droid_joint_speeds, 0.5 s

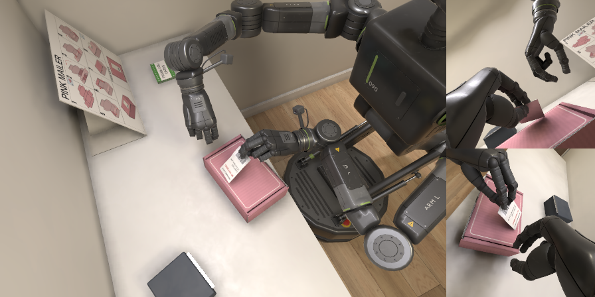R joints 98 31 -72 70 108 -81 -45, 588 -118 134, 0 -3 -100, 11 99 -3, 17, tips 15 31 124, 23 62 125, 6 62 126, -10 40 66, -22 39 60. L joints 69 22 -85 123 -32 -88 81, 524 -21 123, 84 -13 -53, -52 8 -85, 0, tips 15 -40 123, 24 -50 125, 7 -52 124, -10 -43 56, -22 -42 51. Torso joints 184. Base. Camera 696 302 781, -16 -48 -86, -92 40 -5

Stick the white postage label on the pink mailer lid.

[-0.08, -0.27, -0.06, 0.08, -0.17, 0.21, 0.28, 0.83, 0.000, 0.000, 0.000, 0.000, 0.000, 0.000, 0.000, 0.000, 0.000, 0.000, 0.000, 0.000, 0.000, 0.000, 0.000, -0.09, -0.01, -0.11, -0.04, -0.16, -0.01, 0.09, 1.00, 0.000, 0.000, 0.000, 0.000, 0.000, 0.000, 0.000, 0.000, 0.000, 0.000, 0.000, 0.000, 0.000, 0.000, 0.000, 0.000, 0.000, 0.000, 0.000]
